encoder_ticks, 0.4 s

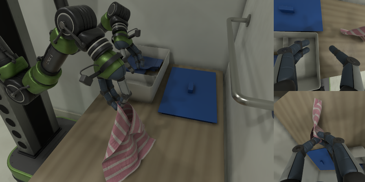R joints -1 18 122 -11 -92 -167, 587 -231 217, 17 1 -99, -95 27 -16, 0, tips 0 -5 146, 12 3 148, -12 3 148. L joints -9 2 127 45 -88 98, 531 57 171, 54 -18 -82, -11 -98 15, 53, tips 0 35 146, 12 -34 147, -12 -34 147. Torso joints 511. Base. Camera 785 -626 574, -28 76 -58, 94 34 -1
2035,2251,3441,1926,1007,147,0,0,-5,146,12,3,148,-12,3,148,1946,2066,3495,2561,1044,3167,53,0,35,146,12,-34,147,-12,-34,147,511,0,0,2048

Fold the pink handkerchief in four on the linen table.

2035,2253,3442,1926,1004,147,0,0,29,121,12,-27,128,-12,-27,129,1946,2026,3445,2567,1108,3103,53,0,36,146,12,-35,147,-12,-34,147,554,0,0,2048
